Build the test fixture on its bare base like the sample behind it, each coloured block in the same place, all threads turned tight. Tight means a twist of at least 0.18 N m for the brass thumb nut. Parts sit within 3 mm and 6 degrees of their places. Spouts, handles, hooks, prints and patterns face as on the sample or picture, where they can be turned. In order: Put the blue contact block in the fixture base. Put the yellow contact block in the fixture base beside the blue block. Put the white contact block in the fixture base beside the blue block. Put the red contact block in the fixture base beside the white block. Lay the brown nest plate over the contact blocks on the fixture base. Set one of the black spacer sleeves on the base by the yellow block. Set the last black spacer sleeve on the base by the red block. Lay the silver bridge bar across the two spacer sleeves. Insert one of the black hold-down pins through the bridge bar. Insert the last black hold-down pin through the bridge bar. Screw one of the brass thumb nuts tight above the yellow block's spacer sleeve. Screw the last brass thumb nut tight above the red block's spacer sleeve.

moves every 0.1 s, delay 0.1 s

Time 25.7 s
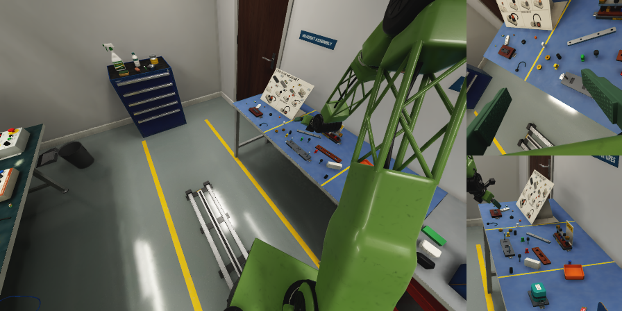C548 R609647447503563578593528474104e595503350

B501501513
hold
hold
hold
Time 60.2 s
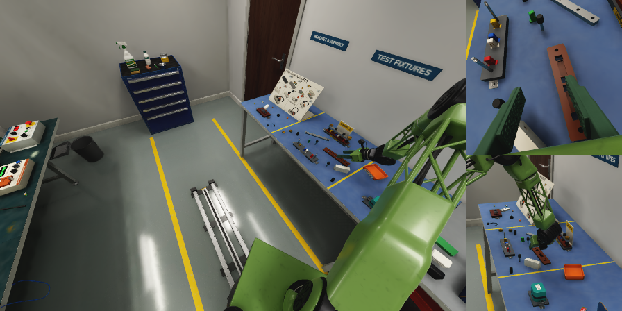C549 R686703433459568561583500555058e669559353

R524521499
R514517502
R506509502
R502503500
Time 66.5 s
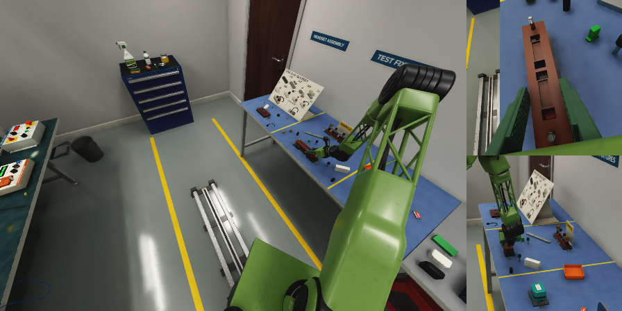C549 R639710448465568564588500548041e641558374

R500505500
R500506500
R500506500
R500506500
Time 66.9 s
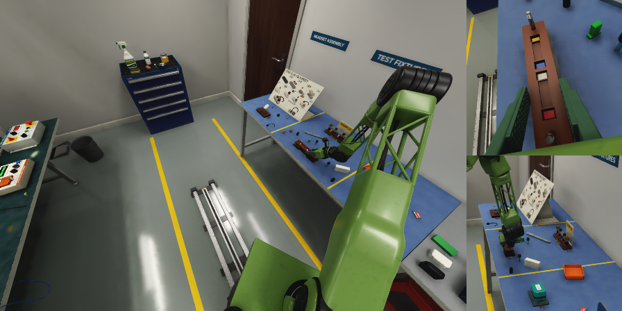C549 R639712448465568564588500548041e641559375

R500506500
R500506499
R500506499
R500504500
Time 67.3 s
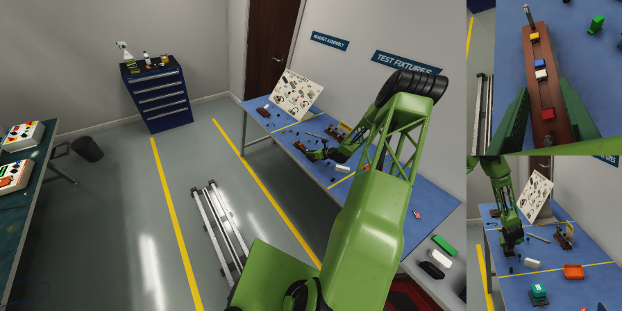C549 R639714448465568564588500548041e642562376

hold
R500500500
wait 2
R500500500500500500510
R500500500500500500506
hold
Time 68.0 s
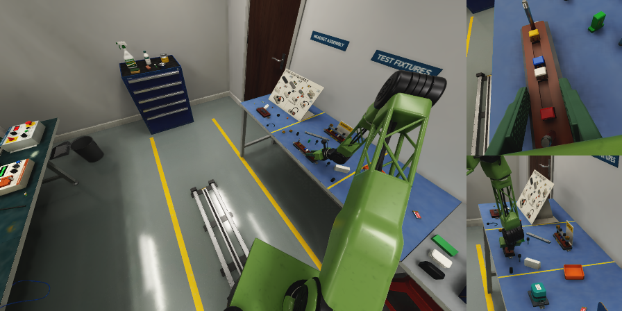C549 R639716448465568564588500548041e642563376

hold
hold
hold
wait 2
R500490500
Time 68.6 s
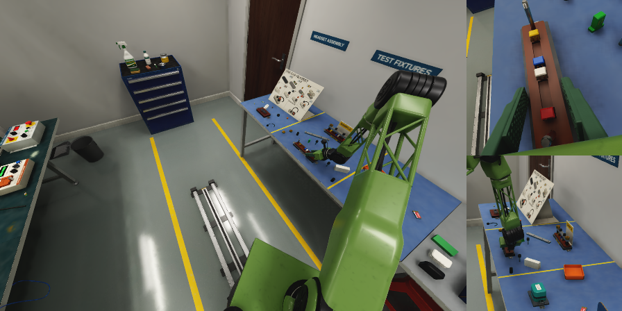C549 R639716448465568564588500548047e642563376

R500480502499501500500
R498476509494504500500
R496480517488508499486
R494484523485512498500
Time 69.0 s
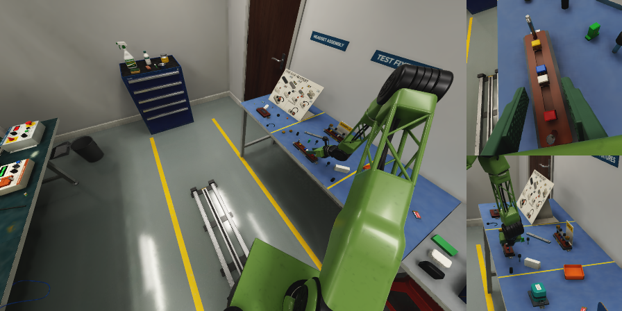C548 R639709449467570563589502545047e639556375

R494488524485514496500
R495491523487515495500
R496492522491515495500
R497493520494515495500
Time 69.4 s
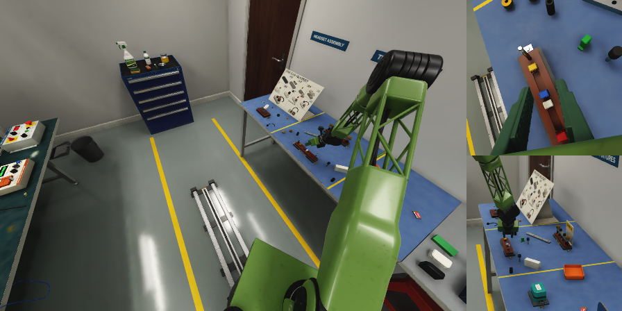C549 R636703459481584552596505527033e625548377

R497495519494514494500
R497496518495513494500
R498496516498512495500
R498498514500510496500
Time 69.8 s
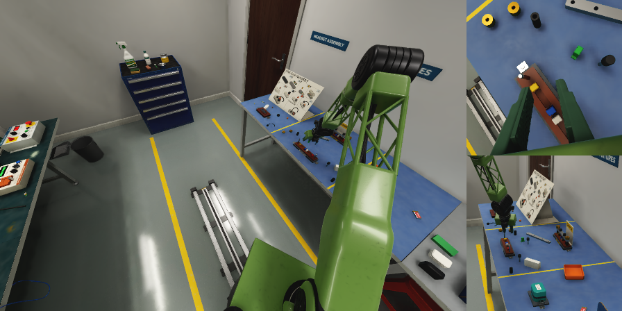C549 R635701467499589546600499506033e614547381

R499498513501509496500
R498498513500510496500
R498497512500510496500
R498498511500508496500
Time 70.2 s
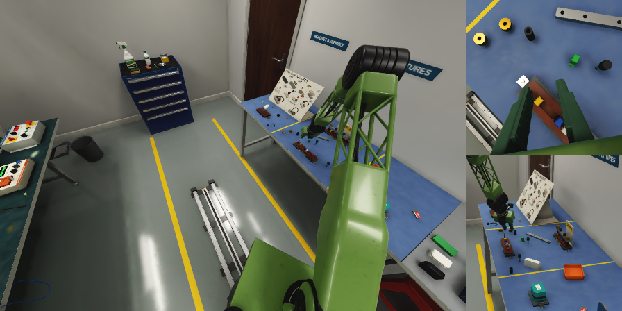C549 R634700473511588546599493491033e608548384

R499499509501506497500
R500499508502506497500
R500499507503505497500
R499499508504505497500
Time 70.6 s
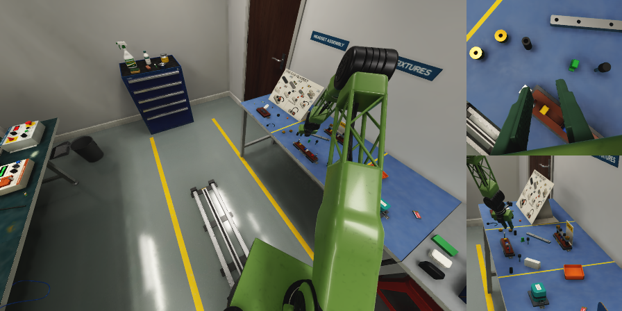C549 R633699477519588544597489480033e603549386

R499499508503505498500
R499499507502505498500
R499500506502505498500
R499500507502505498500
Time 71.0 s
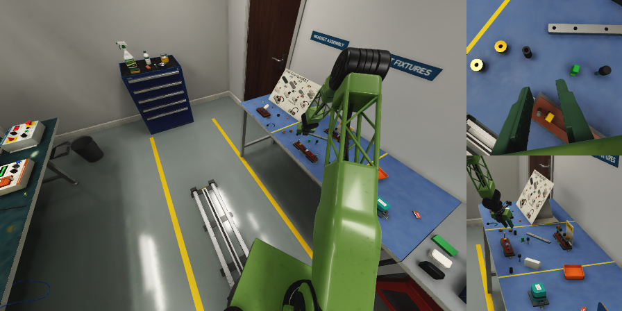C549 R633699480525585546595486473033e600550387

R499500507502505498500
R499500507502505498500
R499502512505509496500
R498503519510513495500
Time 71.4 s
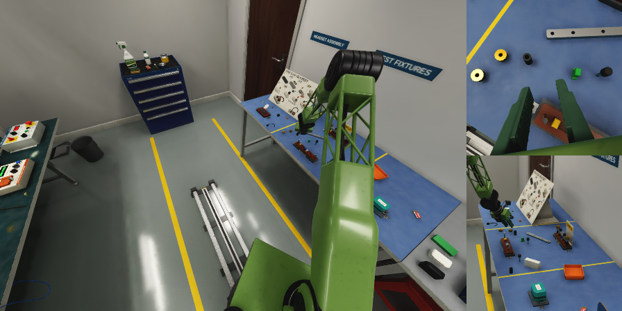C549 R633699483531583547592484465033e597552389

R497504524513515494500
R499507525516517494500
R500512525519517494500
R500514521519514495500
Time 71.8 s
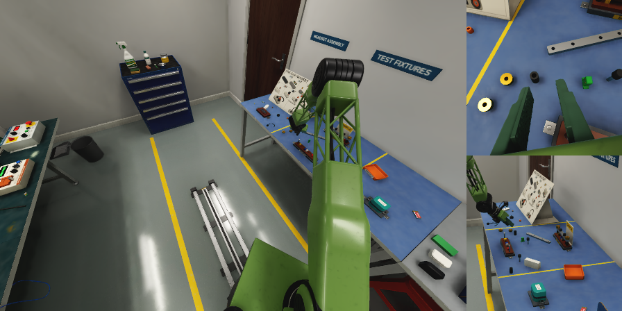C548 R632701492548571552581486443033e590561395

R501514514517511496500
R503514509512508498500
R502515506507505499500
R501509503504502499500
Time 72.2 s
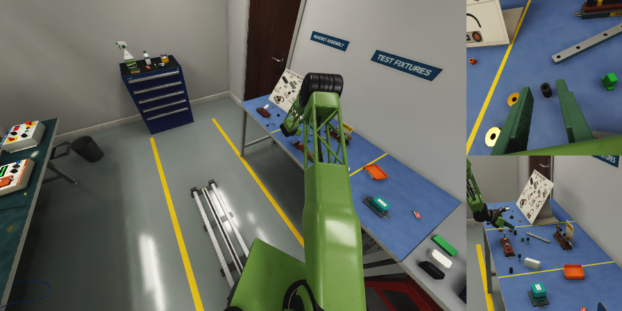C549 R633707499560556557570498428033e585574401

hold
hold
hold
R505505504500500500495
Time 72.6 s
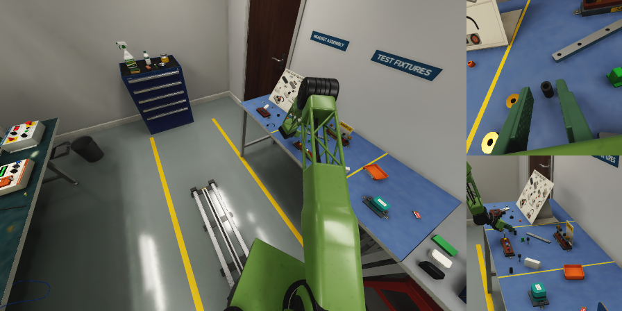C549 R633709499562553558568500427033e584578402

R509511507500500500491
R510514508
R508511507
R506507505
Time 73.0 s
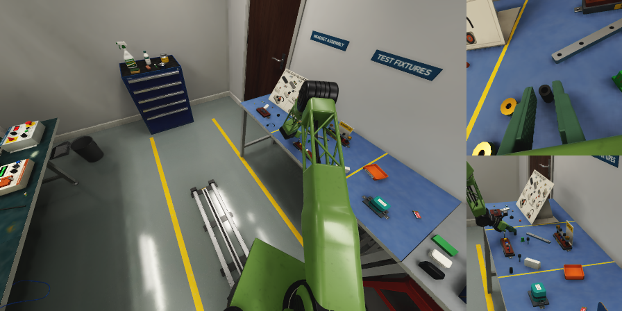C549 R636713502562553558568500427024e586582403

R504505503
hold
hold
R500500500500500500476
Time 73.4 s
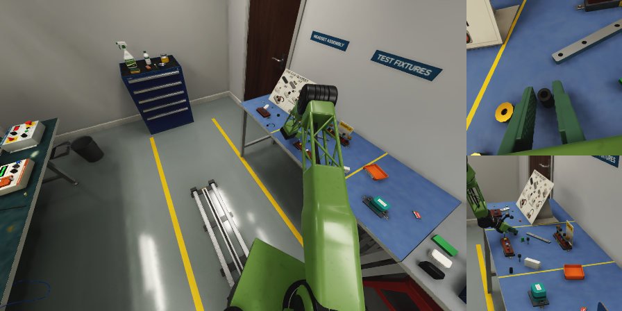C549 R637715503562553558568500427024e588585404

hold
hold
hold
hold
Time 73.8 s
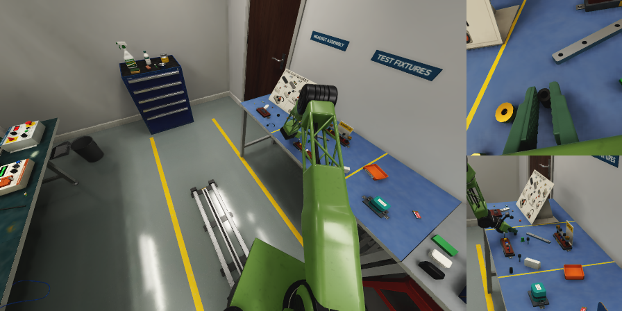C549 R637715503562553558568500427016e588585404

hold
hold
hold
R500491500
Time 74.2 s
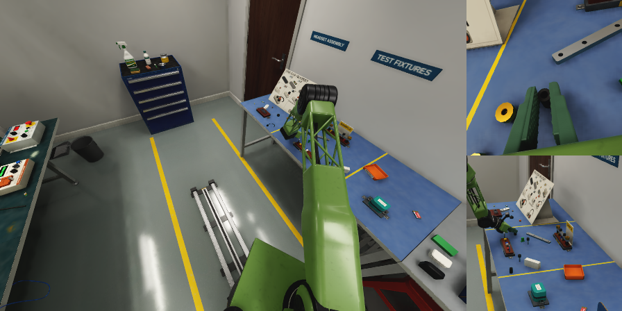C549 R637715503562553558568500427016e588585404

R500481499
R500470498
R499465496500499500500
R495467484500495500500
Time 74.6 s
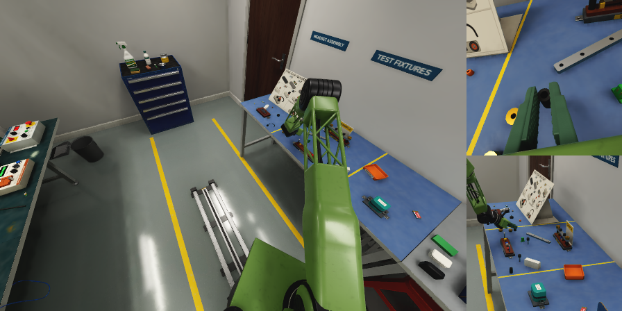C549 R637706503562553558569500427016e587579402

R490471470500491500500
R488478461500489500500
R487486458499489500500
R487493460499490501500
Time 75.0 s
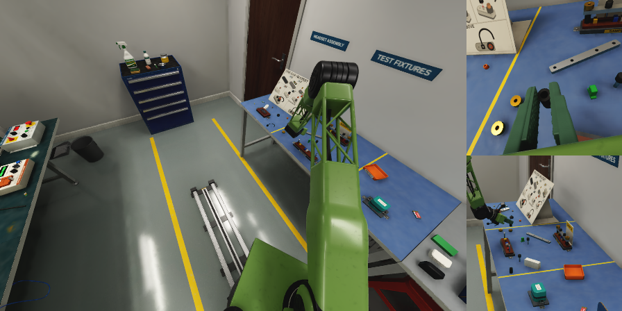C548 R633695490554553566577500437016e589562396

R488499464500491501500
R492506474500493500500
R496511484500496500500
R498508493500498500500
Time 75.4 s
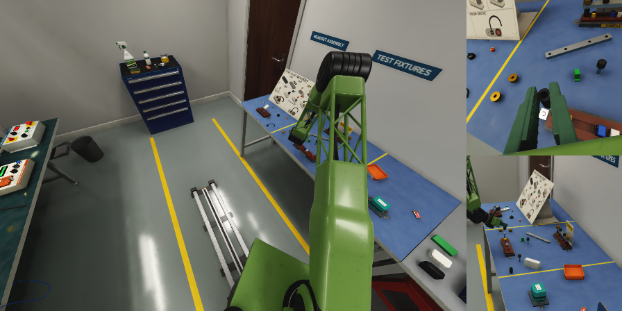C548 R629695476546553571584500446016e591553391

hold
hold
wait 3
R500502501
R501505501
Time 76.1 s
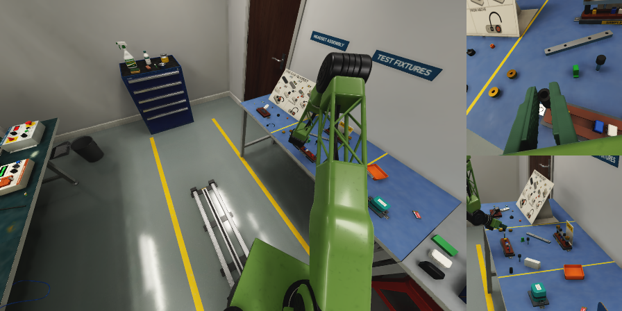C549 R629696475545553572585500447016e592554391

R501506501
R500506500
R500506500
R500506500
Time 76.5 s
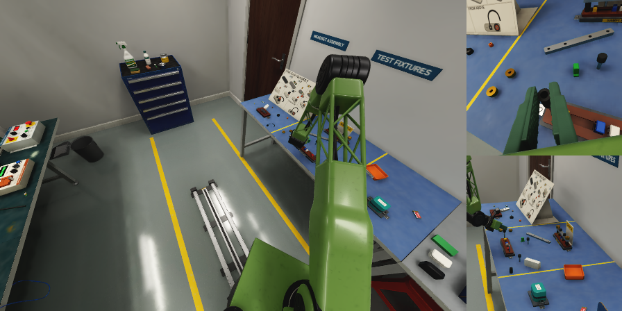C549 R629699475545553572585500447016e592556392

R500506500
R500505500
R500505500
R500505500
